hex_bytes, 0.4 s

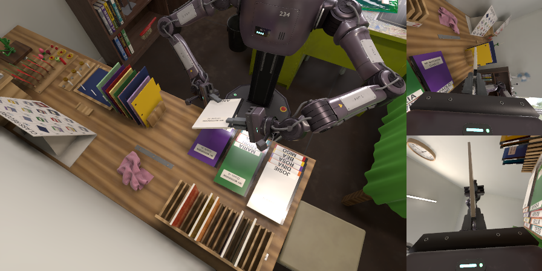R 5 784 527, 46 -53 -72, 18 84 -50, 7. L 42 685 375, -85 39 36, -18 -85 50, 6. Base. Camera 950, -7 90 43, 100 8 0

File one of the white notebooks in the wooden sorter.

8008008008027FF7F6D29800800800800800800FFF800800800
